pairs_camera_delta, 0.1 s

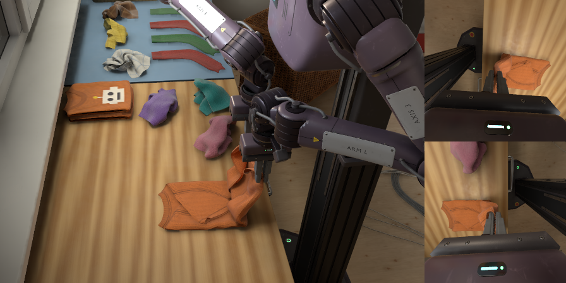R 99 -12 1236, -2 76 65, 99 -7 12, 3. L 117 83 1126, -3 76 65, -99 7 -12, 7. Base. Camera 1717, 3 -76 -65

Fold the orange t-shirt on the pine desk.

R: position x=-6 y=-3 z=-3 rotation rx=+0.0 ry=+0.0 rz=+0.0 grip=-3 | L: position x=-5 y=-2 z=-3 grip=+1 | base forward=+0 left=+0 turn_left=+0.0
